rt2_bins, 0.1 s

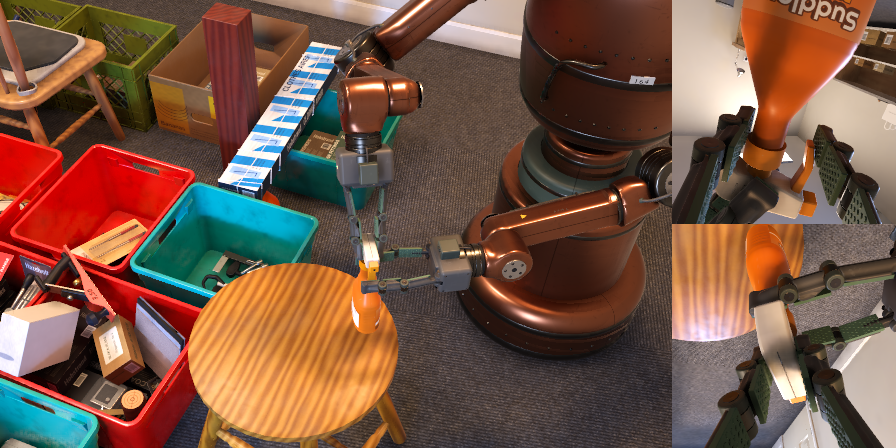R 677 -322 758, 41 24 -88, -50 87 0, 23. L 688 -315 702, 50 -86 0, 86 50 -1, 57. Camera 1554 -28 1776, -64 -26 -72, -38 93 0

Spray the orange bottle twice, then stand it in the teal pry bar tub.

0 128 128 128 128 128 128 232 129 129 128 127 128 127 140
